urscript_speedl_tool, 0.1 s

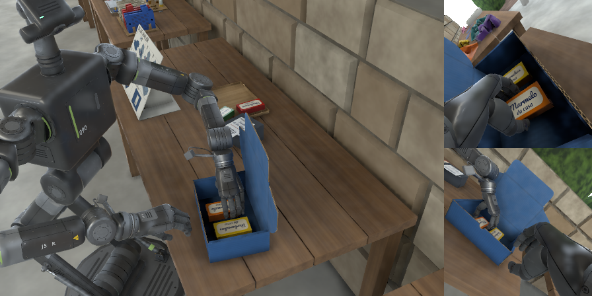R -171 822 722, 38 91 19, 81 -42 40, 31, tips 15 24 124, 21 70 125, 4 69 126, -12 70 121, -27 72 110. L -44 945 921, 1 100 0, -21 0 98, 50, tips 15 -14 124, 22 -78 125, 4 -78 125, -13 -79 122, -28 -90 109. Base. Camera 973, -4 61 79, 100 6 0

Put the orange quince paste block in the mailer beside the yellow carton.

speedl(in_tool([0.000, 0.000, 0.000, 0.00, 0.00, 0.00]), a=5) # right
rq_move(173) # right
set_thumb([0.000, 0.000, 0.000]) # right
set_index([0.000, 0.000, 0.000]) # right
set_middle([0.000, 0.000, 0.000]) # right
set_ring([0.000, 0.000, 0.000]) # right
set_little([0.000, 0.000, 0.000]) # right
speedl(in_tool([0.000, 0.000, 0.000, 0.00, 0.00, 0.00]), a=5) # left
rq_move(162) # left
set_thumb([-0.006, 0.021, 0.004]) # left
set_index([0.000, -0.013, 0.003]) # left
set_middle([0.000, 0.000, 0.000]) # left
set_ring([0.000, 0.000, 0.000]) # left
set_little([0.000, 0.000, 0.000]) # left
set_base([0.000, 0.000, 0.00])
